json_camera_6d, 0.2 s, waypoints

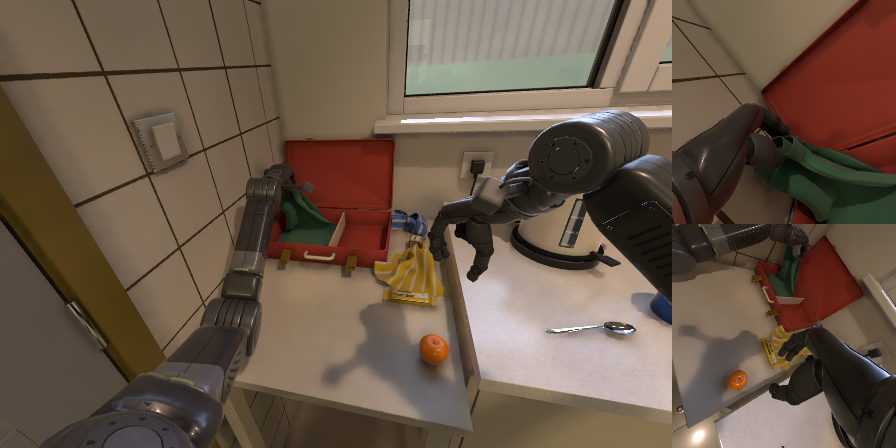R 192 61 437, 7 87 50, -44 -42 79, 46, tips 15 17 124, 24 77 125, 6 78 125, -10 40 66, -21 39 60. L -145 -115 868, 7 31 95, 3 95 -31, 1, tips 15 -41 123, 24 -57 125, 5 -56 125, -10 -43 56, -22 -42 51. Base. Head 42 25. Camera 1337, -7 -86 -50
{"right": {"position": [0.192, 0.061, 0.437], "rotation": [-0.893, 0.276, -0.356, -0.445, -0.418, 0.792], "gripper": 0.046, "thumb": [0.015, 0.017, 0.124], "index": [0.024, 0.077, 0.125], "middle": [0.006, 0.078, 0.125], "ring": [-0.010, 0.040, 0.066], "little": [-0.021, 0.039, 0.060]}, "left": {"position": [-0.145, -0.115, 0.868], "rotation": [0.997, -0.054, -0.057, 0.033, 0.950, -0.310], "gripper": 0.001, "thumb": [0.015, -0.041, 0.123], "index": [0.024, -0.057, 0.125], "middle": [0.005, -0.056, 0.125], "ring": [-0.010, -0.043, 0.056], "little": [-0.022, -0.042, 0.051]}, "base": [0.000, 0.000, 0.000], "head": [0.739, 0.442]}

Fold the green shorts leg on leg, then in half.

{"right": {"position": [0.192, 0.061, 0.437], "rotation": [-0.893, 0.275, -0.356, -0.445, -0.418, 0.792], "gripper": 0.046, "thumb": [0.015, 0.017, 0.124], "index": [0.024, 0.077, 0.125], "middle": [0.006, 0.077, 0.125], "ring": [-0.010, 0.040, 0.066], "little": [-0.021, 0.039, 0.060]}, "left": {"position": [-0.142, -0.119, 0.868], "rotation": [0.997, -0.049, -0.065, 0.027, 0.953, -0.302], "gripper": 0.000, "thumb": [0.017, -0.056, 0.117], "index": [0.022, -0.048, 0.121], "middle": [0.005, -0.048, 0.121], "ring": [-0.010, -0.043, 0.056], "little": [-0.021, -0.042, 0.051]}, "base": [0.000, 0.000, 0.000], "head": [0.738, 0.442]}
